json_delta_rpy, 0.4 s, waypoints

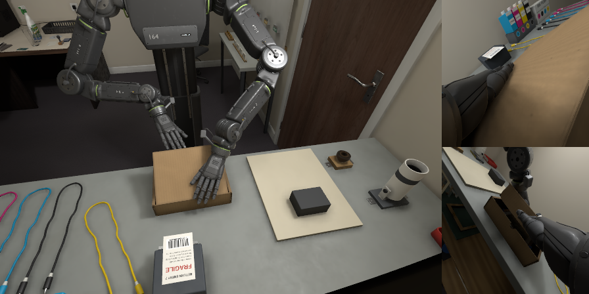R 365 -45 77, 20 8 -98, 90 39 21, 23, tips 46 87 63, 22 118 85, 5 128 87, -14 123 81, -34 103 71. L 547 45 38, -4 -24 -97, -89 45 -8, 25, tips 46 -88 62, 22 -121 80, 4 -128 85, -15 -122 82, -34 -103 71. Base. Camera 1019 5 650, -72 15 -68, 20 98 0

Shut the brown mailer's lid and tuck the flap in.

{"right": {"position": {"x": -0.8, "y": 0.3, "z": -25.7}, "rotation": {"roll": -0.2, "pitch": 0.9, "yaw": -0.1}, "grip": 0.30, "thumb": {"thumb_x": -0.8, "thumb_y": 0.4, "thumb_z": 0.0}, "index": {"index_x": 0.1, "index_y": 0.7, "index_z": -1.6}, "middle": {"middle_x": -2.2, "middle_y": 1.9, "middle_z": -4.3}, "ring": {"ring_x": -1.4, "ring_y": 0.0, "ring_z": 0.0}, "little": {"little_x": 0.0, "little_y": -0.1, "little_z": 0.1}}, "left": {"position": {"x": 6.8, "y": 0.8, "z": -20.0}, "rotation": {"roll": 0.2, "pitch": -12.6, "yaw": -0.4}, "grip": 0.27, "thumb": {"thumb_x": 1.2, "thumb_y": 0.6, "thumb_z": 0.1}, "index": {"index_x": -0.2, "index_y": 7.4, "index_z": 8.4}, "middle": {"middle_x": 0.1, "middle_y": 0.3, "middle_z": 0.1}, "ring": {"ring_x": 0.0, "ring_y": 0.3, "ring_z": -0.4}, "little": {"little_x": -0.1, "little_y": 0.0, "little_z": 0.0}}, "base": {"forward": 0.1, "left": 0.0, "turn_left": 0.0}}
